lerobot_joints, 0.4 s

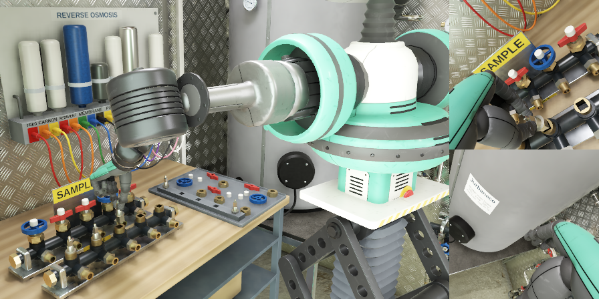R joints 66 118 -15 137 106 -94 58, 264 -355 486, -1 0 -100, 88 -48 -1, 96, tips 15 -12 123, 21 106 124, 4 106 125, -13 107 122, -28 104 102. L joints 70 100 -92 125 43 -46 65, 387 424 142, -1 0 -100, -95 -32 1, 0, tips 17 -37 124, 18 -55 125, 7 -45 63, -10 -43 56, -22 -42 51. Torso joints 335. Base. Camera -505 753 597, 77 -56 -32, -58 -81 1
{"right_j1.pos": 66.0, "right_j2.pos": 118.0, "right_j3.pos": -15.3, "right_j4.pos": 137.0, "right_j5.pos": 105.8, "right_j6.pos": -93.9, "right_j7.pos": 58.1, "right_grip.pos": 100, "right_thumb_x.pos": 15.0, "right_thumb_y.pos": -12.0, "right_thumb_z.pos": 123.1, "right_index_x.pos": 21.1, "right_index_y.pos": 105.6, "right_index_z.pos": 124.2, "right_middle_x.pos": 4.0, "right_middle_y.pos": 106.3, "right_middle_z.pos": 125.3, "right_ring_x.pos": -12.5, "right_ring_y.pos": 106.7, "right_ring_z.pos": 121.6, "right_little_x.pos": -28.2, "right_little_y.pos": 104.4, "right_little_z.pos": 102.2, "left_j1.pos": 69.7, "left_j2.pos": 100.1, "left_j3.pos": -91.7, "left_j4.pos": 124.6, "left_j5.pos": 43.1, "left_j6.pos": -46.3, "left_j7.pos": 65.3, "left_grip.pos": 0, "left_thumb_x.pos": 16.7, "left_thumb_y.pos": -37.5, "left_thumb_z.pos": 124.1, "left_index_x.pos": 17.6, "left_index_y.pos": -55.0, "left_index_z.pos": 125.5, "left_middle_x.pos": 6.7, "left_middle_y.pos": -44.7, "left_middle_z.pos": 62.6, "left_ring_x.pos": -9.8, "left_ring_y.pos": -43.1, "left_ring_z.pos": 55.9, "left_little_x.pos": -21.9, "left_little_y.pos": -42.0, "left_little_z.pos": 50.9, "t1.pos": 335.5, "forward.pos": 0.0, "left.pos": 0.0, "turn_left.pos": 0.0}

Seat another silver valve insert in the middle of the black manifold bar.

{"right_j1.pos": 66.1, "right_j2.pos": 118.0, "right_j3.pos": -15.3, "right_j4.pos": 137.0, "right_j5.pos": 105.8, "right_j6.pos": -93.9, "right_j7.pos": 58.0, "right_grip.pos": 100, "right_thumb_x.pos": 14.9, "right_thumb_y.pos": -12.0, "right_thumb_z.pos": 123.1, "right_index_x.pos": 21.1, "right_index_y.pos": 105.6, "right_index_z.pos": 124.2, "right_middle_x.pos": 3.9, "right_middle_y.pos": 106.3, "right_middle_z.pos": 125.3, "right_ring_x.pos": -12.6, "right_ring_y.pos": 106.7, "right_ring_z.pos": 121.6, "right_little_x.pos": -28.2, "right_little_y.pos": 104.3, "right_little_z.pos": 102.2, "left_j1.pos": 69.7, "left_j2.pos": 100.0, "left_j3.pos": -91.6, "left_j4.pos": 124.7, "left_j5.pos": 43.1, "left_j6.pos": -46.6, "left_j7.pos": 65.4, "left_grip.pos": 0, "left_thumb_x.pos": 19.3, "left_thumb_y.pos": -51.6, "left_thumb_z.pos": 119.0, "left_index_x.pos": 19.1, "left_index_y.pos": -40.5, "left_index_z.pos": 119.4, "left_middle_x.pos": 6.7, "left_middle_y.pos": -44.7, "left_middle_z.pos": 62.5, "left_ring_x.pos": -9.9, "left_ring_y.pos": -43.4, "left_ring_z.pos": 55.8, "left_little_x.pos": -21.5, "left_little_y.pos": -42.1, "left_little_z.pos": 50.8, "t1.pos": 335.5, "forward.pos": 0.1, "left.pos": 0.0, "turn_left.pos": 0.0}
